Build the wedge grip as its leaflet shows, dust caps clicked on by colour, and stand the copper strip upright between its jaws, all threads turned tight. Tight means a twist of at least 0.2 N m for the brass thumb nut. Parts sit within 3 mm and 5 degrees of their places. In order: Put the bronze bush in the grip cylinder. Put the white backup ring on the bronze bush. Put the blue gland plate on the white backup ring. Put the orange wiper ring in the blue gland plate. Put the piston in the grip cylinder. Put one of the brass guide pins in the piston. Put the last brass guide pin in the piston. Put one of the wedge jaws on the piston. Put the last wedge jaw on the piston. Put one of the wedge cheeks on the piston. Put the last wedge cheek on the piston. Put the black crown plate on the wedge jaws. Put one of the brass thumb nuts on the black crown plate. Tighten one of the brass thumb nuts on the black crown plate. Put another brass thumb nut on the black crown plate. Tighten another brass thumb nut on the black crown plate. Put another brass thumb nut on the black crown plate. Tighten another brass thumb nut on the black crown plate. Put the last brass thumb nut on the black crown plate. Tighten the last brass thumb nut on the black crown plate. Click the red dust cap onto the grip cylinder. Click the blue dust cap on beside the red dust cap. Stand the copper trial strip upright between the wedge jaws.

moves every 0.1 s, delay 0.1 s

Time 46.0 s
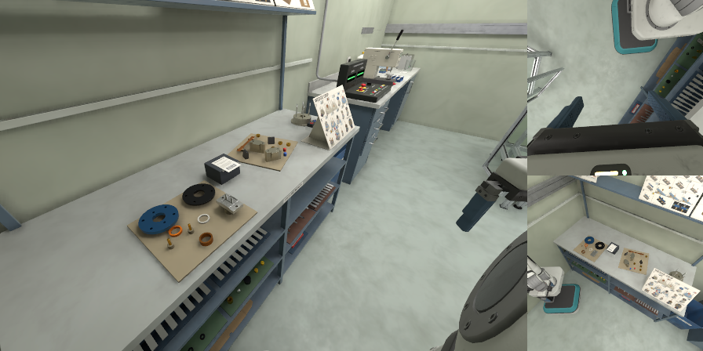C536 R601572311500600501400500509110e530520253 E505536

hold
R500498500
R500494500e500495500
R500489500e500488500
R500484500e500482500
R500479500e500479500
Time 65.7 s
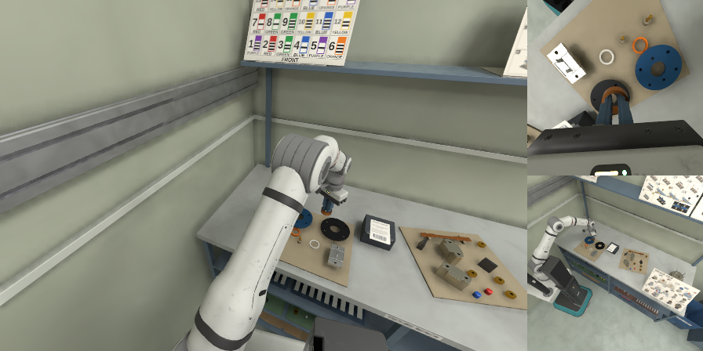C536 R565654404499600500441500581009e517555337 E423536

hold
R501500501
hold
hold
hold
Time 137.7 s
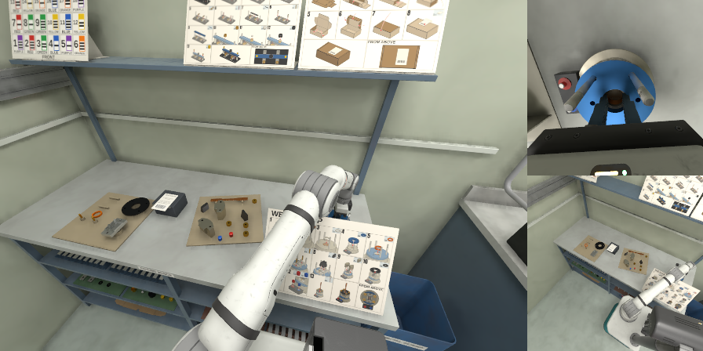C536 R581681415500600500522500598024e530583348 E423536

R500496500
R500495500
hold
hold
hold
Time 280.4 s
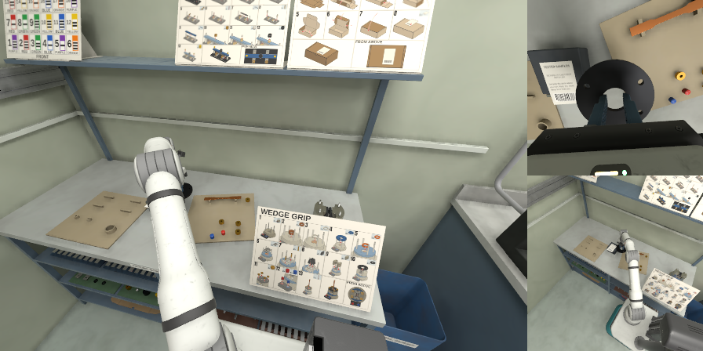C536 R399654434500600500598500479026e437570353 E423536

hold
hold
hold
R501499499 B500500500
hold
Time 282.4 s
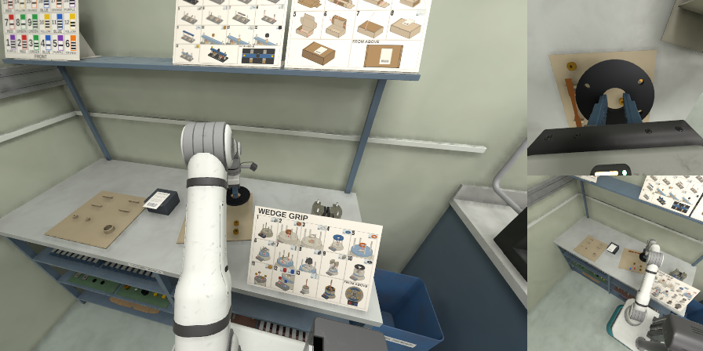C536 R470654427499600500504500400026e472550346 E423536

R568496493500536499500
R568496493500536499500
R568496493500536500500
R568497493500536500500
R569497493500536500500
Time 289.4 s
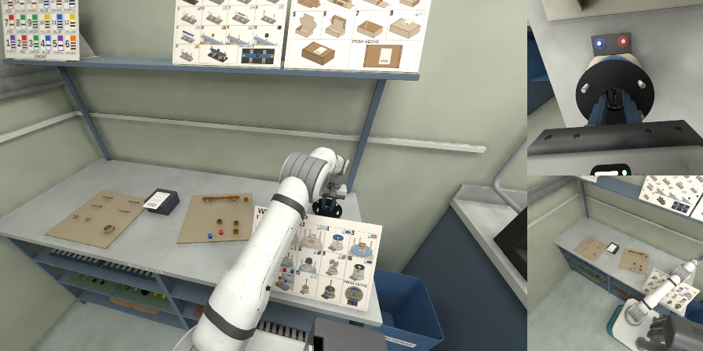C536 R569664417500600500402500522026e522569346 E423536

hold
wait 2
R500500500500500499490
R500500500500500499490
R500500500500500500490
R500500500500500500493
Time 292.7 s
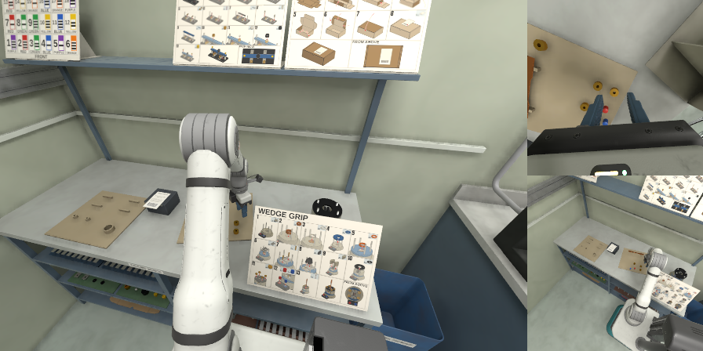C536 R473664408501600500558500419040e474543339 E423536

R484542493500492500500
R492536496
R497525498
R499513500
hold
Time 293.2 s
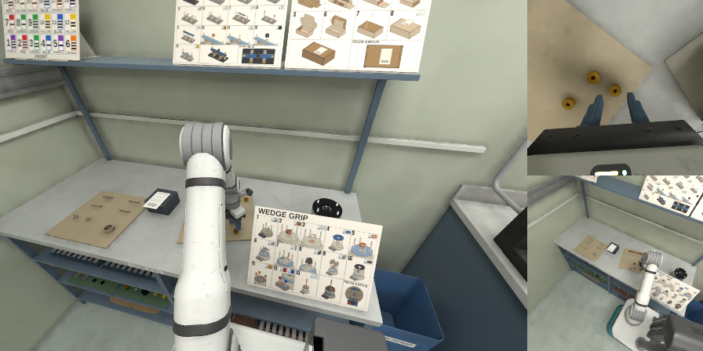C536 R467682406501600500568499427040e469551348 E423536

hold
hold
R501505500
R501510500
R501515499
R500517499
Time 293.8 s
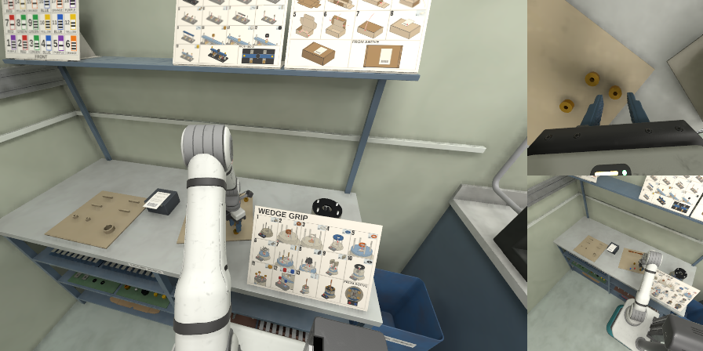C536 R467684406501600500568500427040e469553349 E423536

R500516500
R500512500
R500506500
hold
hold
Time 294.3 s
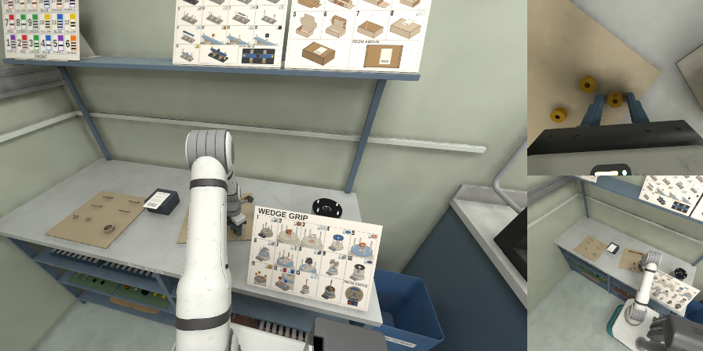C536 R467691406501600500568500427040e469557352 E423536

R500500500500500501474
hold
hold
hold
hold
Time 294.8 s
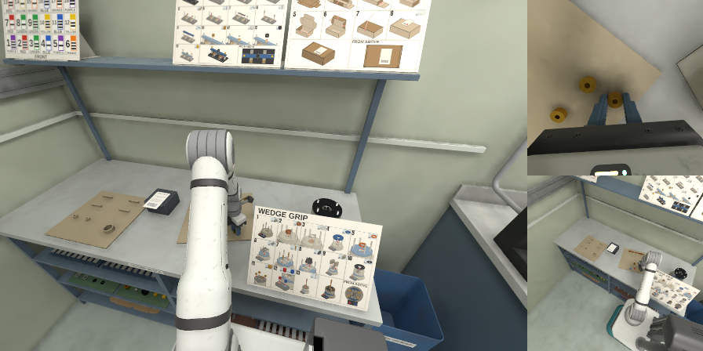C536 R467691406500600500568500427026e469557352 E423536

hold
R500498500
R500491500
R500481500
R500464500
R501448500
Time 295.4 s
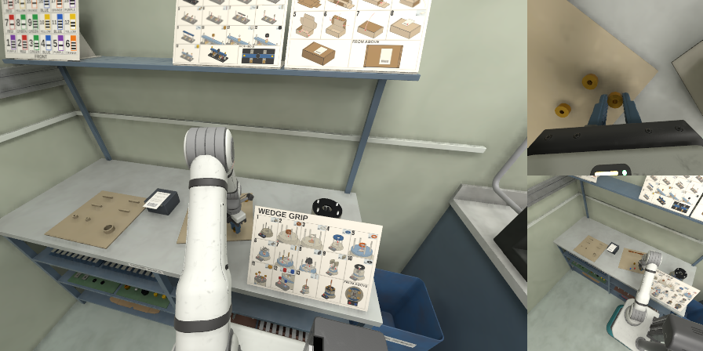C536 R467685406500600500568500427025e470554350 E423536

R502437501
R506435503
R519441508
R535451513
R550466517
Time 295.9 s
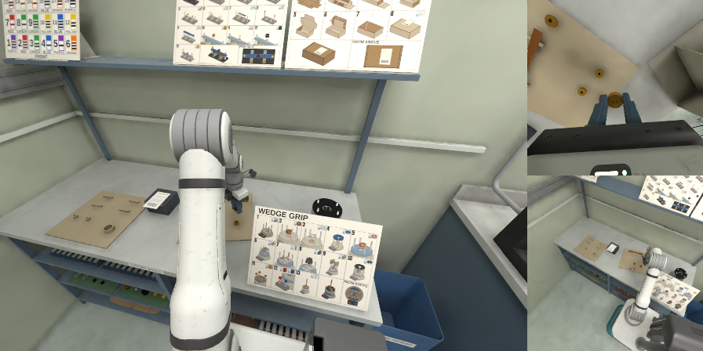C536 R472654408500600500568500427025e472540336 E423536

R559480518
R564490514
R566494510
R567497506
R568500503
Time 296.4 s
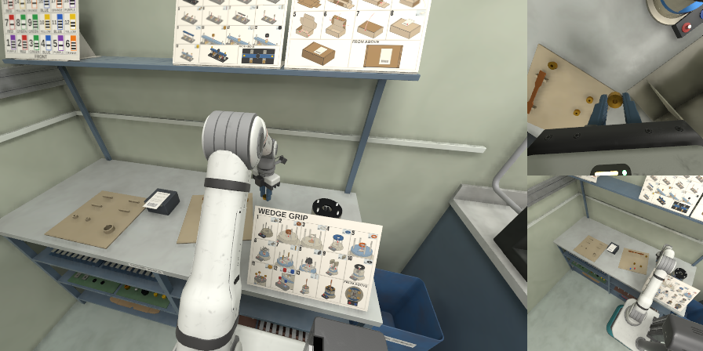C536 R504646415499600500568500427025e485541336 E423536

R568504500
R567506498
R566507496
R565508495
R559510495
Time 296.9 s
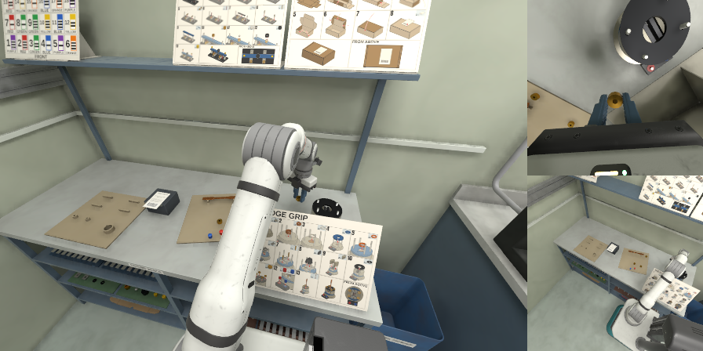C536 R539648414499600500568500427025e502548339 E423536

R549511496
R531514498
R515515499
R504510500
hold
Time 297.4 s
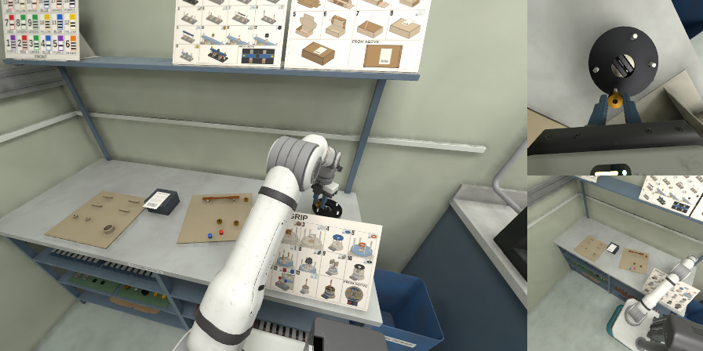C536 R558655413500600500568500427025e514557341 E423536

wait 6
R499500500
hold
hold
hold
R500503500
R501507500
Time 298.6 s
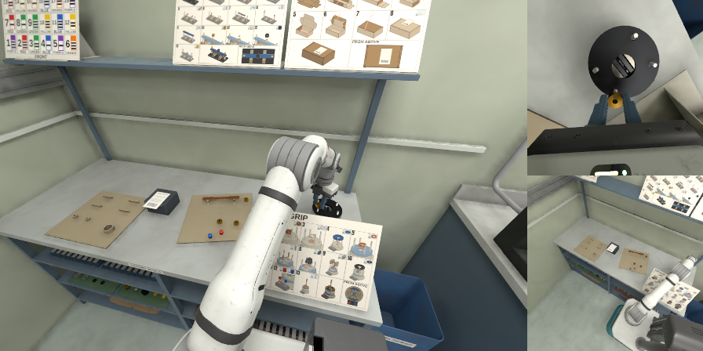C536 R557655413500600500568500427025e514557341 E423536

R501507500
R500505500
R500504500
R500504500
hold
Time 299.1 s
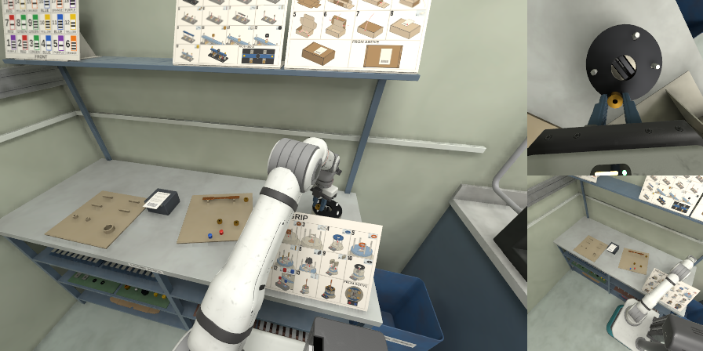C536 R558659413500600500568500427025e515558342 E423536

hold
R499500499
hold
hold
R500502500
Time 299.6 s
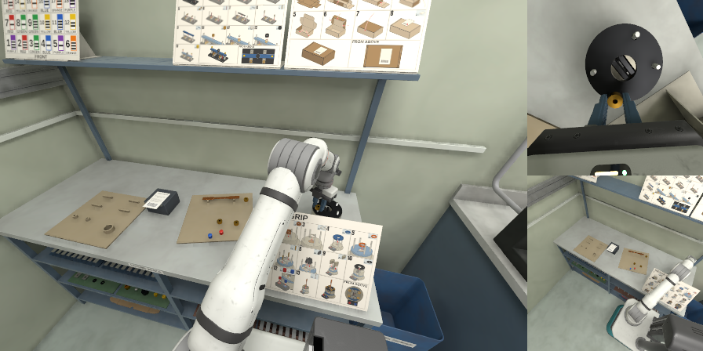C536 R558659413500600500568500427025e515559342 E423536

R500505500
R500506500
R500504500500501500500
R499502500500510500500
R499502500500521500500
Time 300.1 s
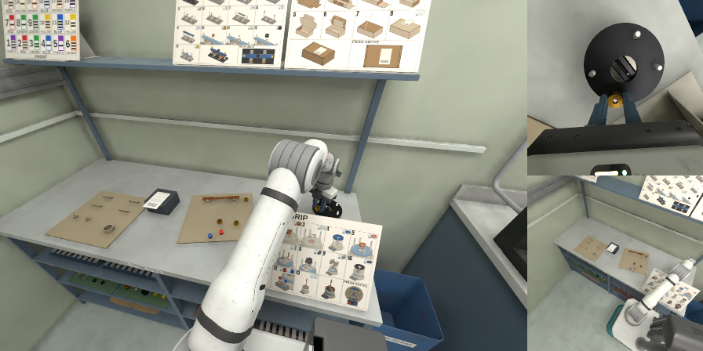C536 R558661413500600500567500426025e515559343 E423536

R499502500500536500500
R499502500500549500500
R499502500500556500500
R499502500500557500500
R499502500499557500500
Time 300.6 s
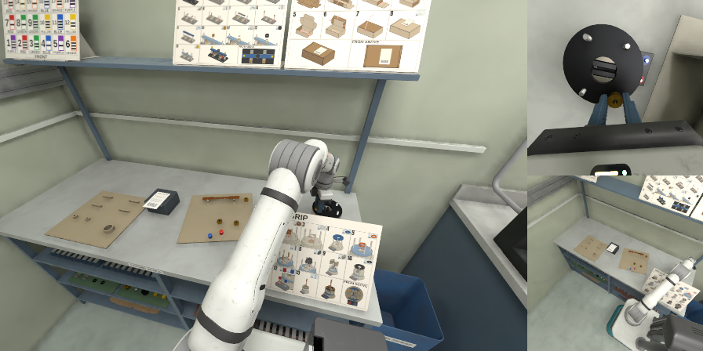C536 R558661413500600500496500400025e515559343 E423536

R499502500499557500500
R499502500500556499500
R499502500500556500500
R499502500500557500500
R499502500500557500500
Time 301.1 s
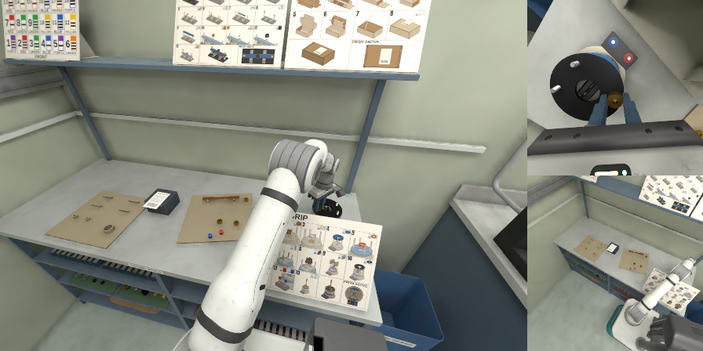C536 R558661413500600500413500450025e515559343 E423536

R499502500500557500500
R499502500500557500500
R499502500500557500500
R499502500500557500500
R499502500500557500500
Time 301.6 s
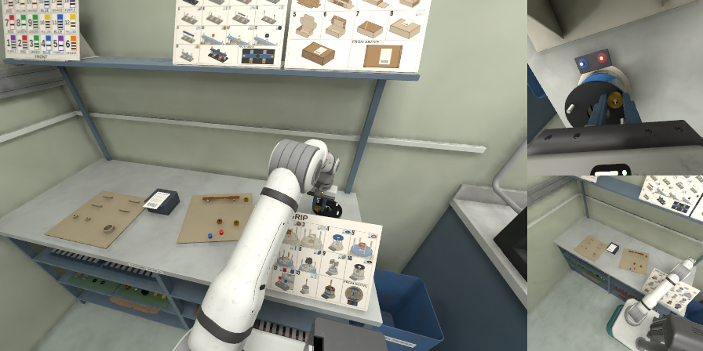C536 R558661413500600500412500548025e515559343 E423536

R499502500499557500500
R499502500499556500500
R499502500500556500500
R499502500500557500500
R499502500500557500500
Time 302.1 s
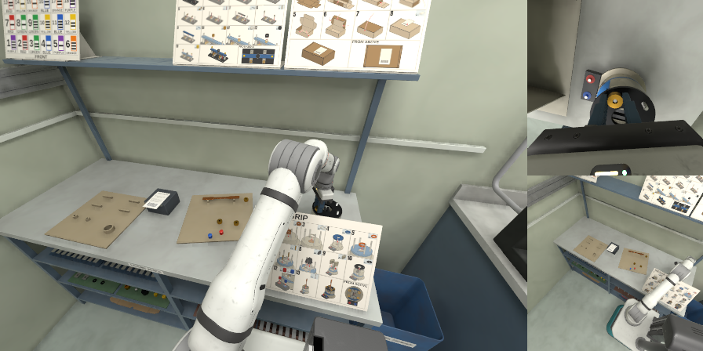C536 R558661413500600500505500600025e515559343 E423536

R499502500500557499500
R499502500499557500500
R499501500500557500500
R499501500500557500500
R499501500500557500500
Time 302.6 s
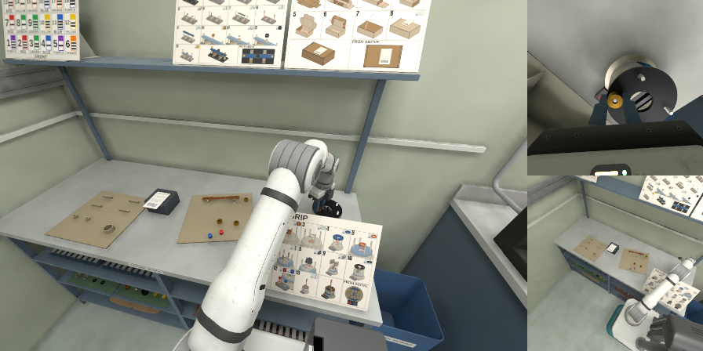C536 R558661413500600500582500557025e515559343 E423536

R499501500500554500500
R499501500500544500500
R499501500500531500510
R499501500500516500506
R499501500499503500500
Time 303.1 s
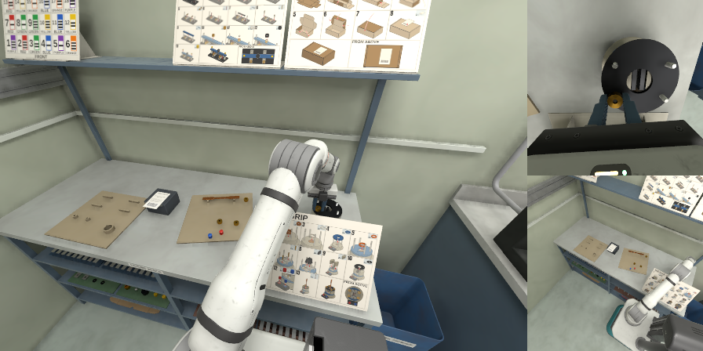C536 R558661413500600500598500482033e515559343 E423536

R500500500500490500500
R500500500500478500500
R500500500500464500500
R500500500500453500500
R500500500500447500500
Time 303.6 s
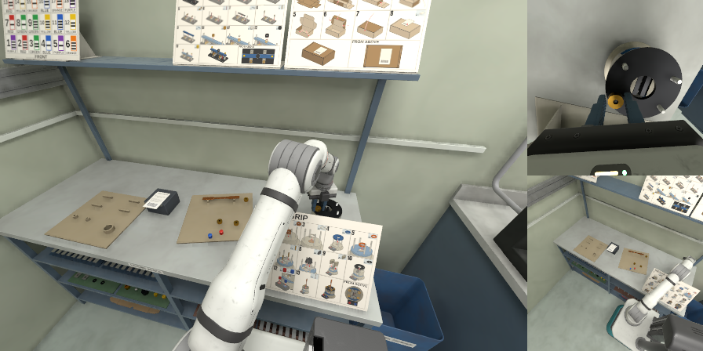C536 R558661413500600500598500521031e515560343 E423536

R500499500500446500500
R500499500500446501500
R500500500500446501500
R500500500500445500500
R500500500500445500500
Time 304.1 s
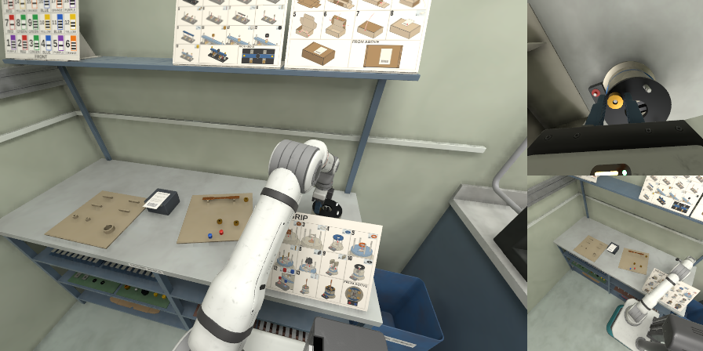C536 R558661413500600500537500593031e515560343 E423536

R500500500500446501500
R500500500500446501500
R500500500500446500500
R499499500500446500500
R499500500500446500500
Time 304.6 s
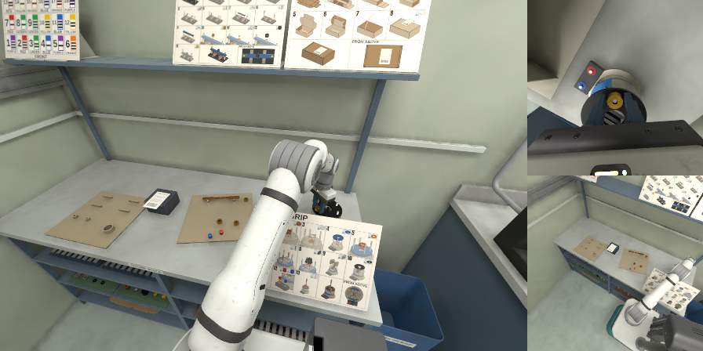C536 R558661413500600500443500582031e515560343 E423536

R500500500500445501500
R500500500500445501500
R500500500500446500500
R500500500500446500500
R500500500500446500500
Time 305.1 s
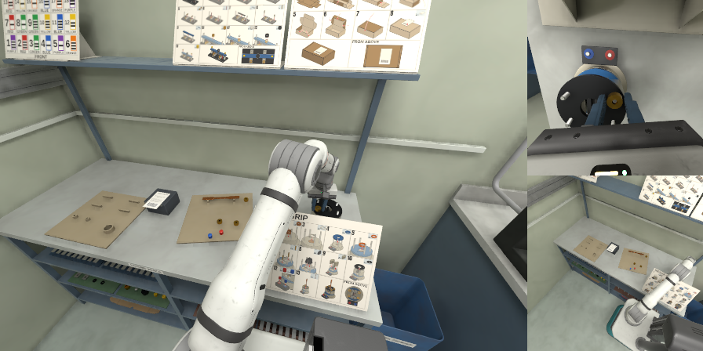C536 R558661413500600500400500498031e515560343 E423536

R500500500500446500500
R500500500500446500500
R500499500500445500500
R500500500500445501500
R500500500500446501500
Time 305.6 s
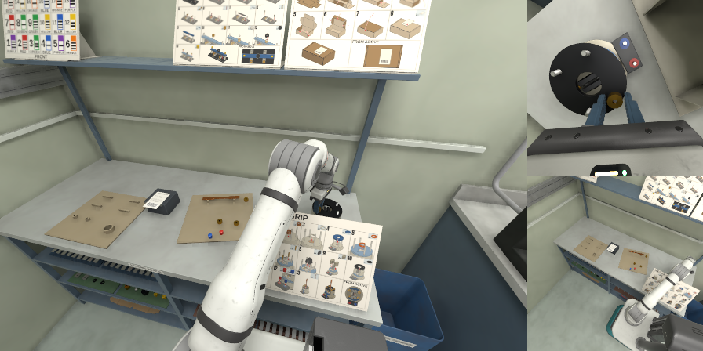C536 R558661413500600500447500415031e515560343 E423536

R500500500500446500500
R500499500500446500500
R499499500500448500500
R500500500500458500500
R500500500500471500483
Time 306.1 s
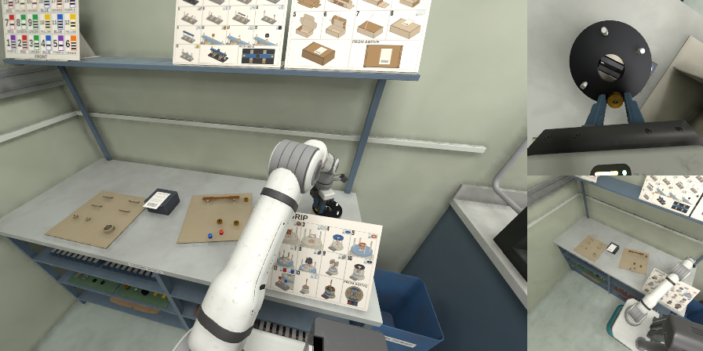C536 R558661413500600500544500410031e515560343 E423536

R500500500500484500500
hold
hold
hold
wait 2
R500500500500510500500
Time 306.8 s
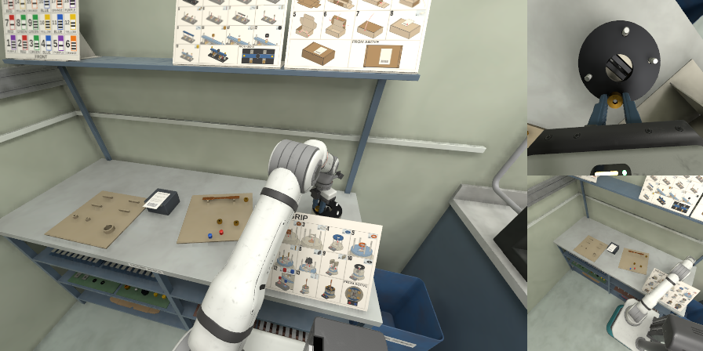C536 R558661413500600500556499417025e515560343 E423536

R500500500500522500500
R500500500501536500500
R500500500501547500500
R500500500500553500500
R500500500500554500500
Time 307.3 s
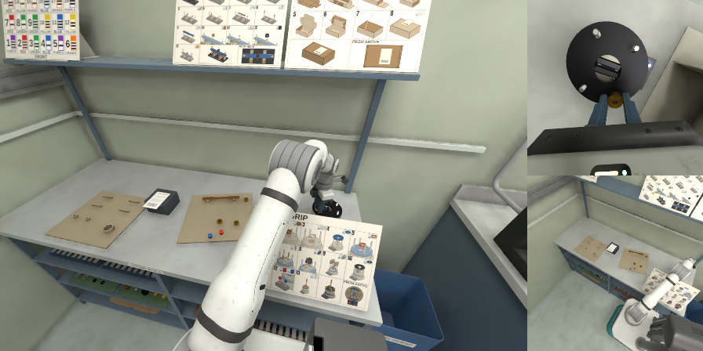C536 R558661413500600500511500401025e515559343 E423536

R500500500500555500500
R500500500500555500500
R500500500500554499500
R500500500500554499500
R500500500500555500500
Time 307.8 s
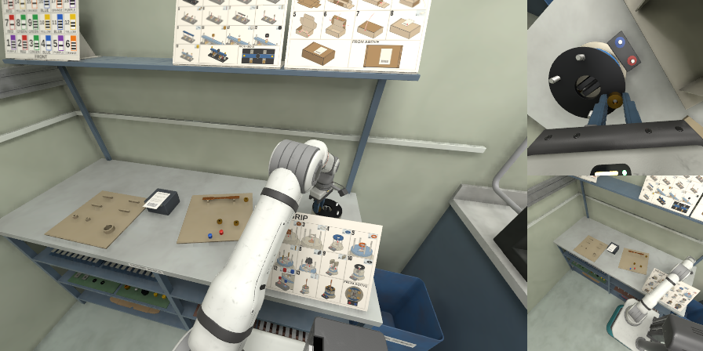C536 R558661413500600500423500436025e515560343 E423536

R499500500500555500500
R499500500500554500500
R499500500500554500500
R499500500500554499500
R499499500500555499500
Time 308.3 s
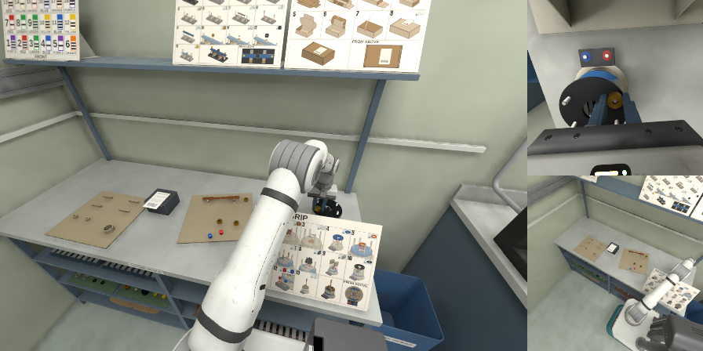C536 R558661413500600500404500528025e515560343 E423536

R499499500499555500500
R499499500499554500500
R499499500500554500500
R499499500500555499500
R499499500500555499500
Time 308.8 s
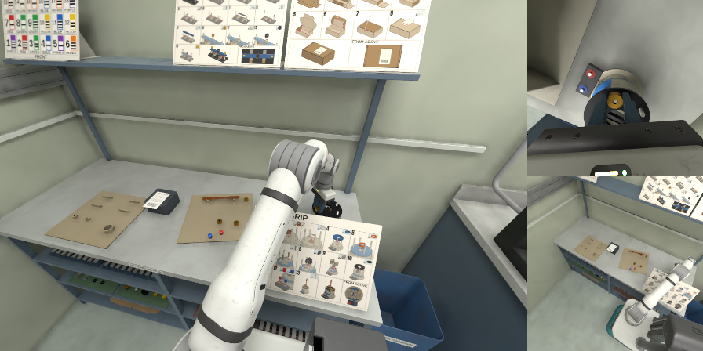C536 R558661413500600500481500598025e515560343 E423536

R499499500500554500500
R499499500500554500500
R499499500500554500500
R499499500500555500500
R499499500500555500500
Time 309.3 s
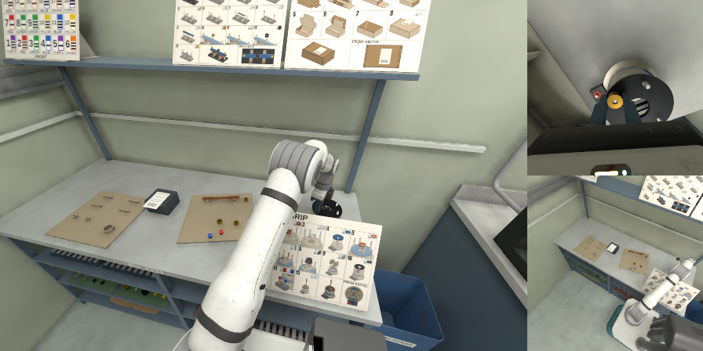C536 R558662413500600500564500577025e515560343 E423536

R499499500500554499500
R499499500500552499500
R499499500500543499500
R499499500500530500510
R499499500500515500506
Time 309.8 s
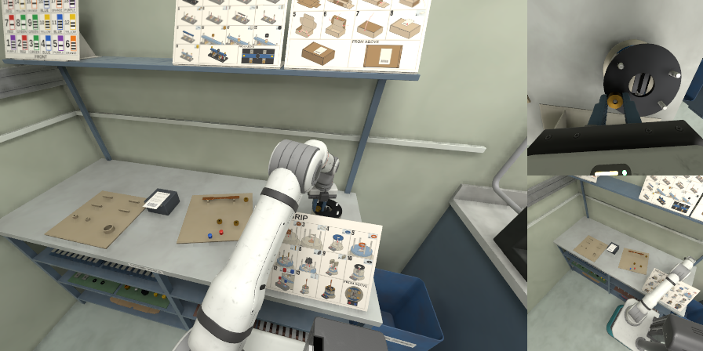C536 R558662413500600500600500495025e515560343 E423536

R499499500500503500500
R499499500500490500500
R500500500500479500500
R501500500500464500500
R500500500500452500500
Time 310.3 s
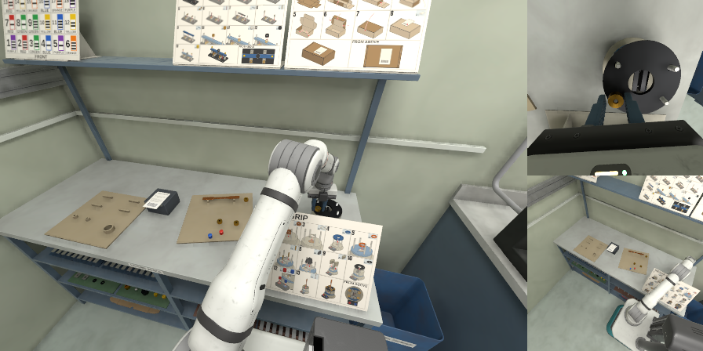C536 R558661413500600500600500497031e515560343 E423536

R500500500500447500500
R500500500500446500500
R500500500500446501500
R500499500500446501500
R500500500500446500500
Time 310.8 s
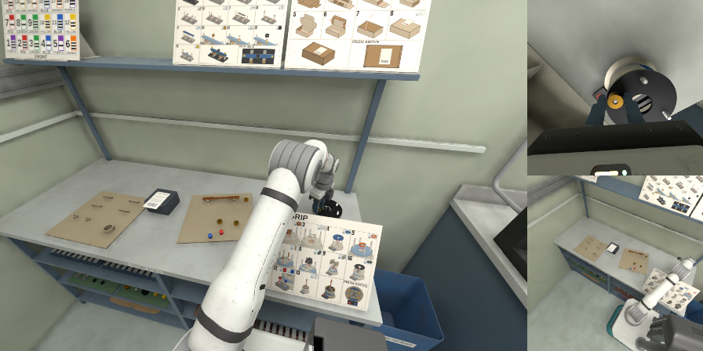C536 R558661413500600500563500578031e515560343 E423536

R500500500500445500500
R499500500500445500500
R500500500500446501500
R500499500500446501500
R500500500500446500500
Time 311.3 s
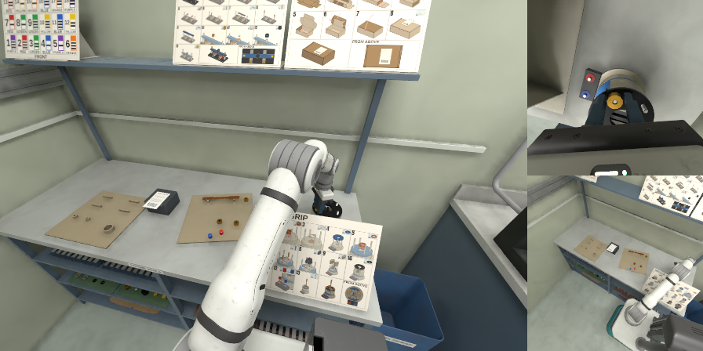C536 R558661413500600500469500595031e515559343 E423536

R500500500500446500500
R499500500500446500500
R500500500500445500500
R500499500500445500500
R500499500500446500500
